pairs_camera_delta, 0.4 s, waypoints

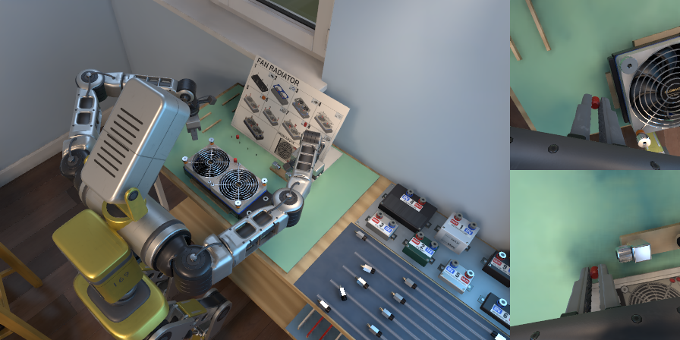R 176 37 1405, 0 62 79, -72 -55 42, 11. L -221 -127 1428, 0 61 79, 28 76 -59, 11. Base. Camera 1938, 0 -62 -79

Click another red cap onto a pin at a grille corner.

R: position x=+0 y=-1 z=+0 grip=-11 | L: position x=+26 y=+47 z=-60 rotation rx=-0.2 ry=+15.4 rz=+19.6 grip=-11 | base forward=+0 left=+0 turn_left=+0.0
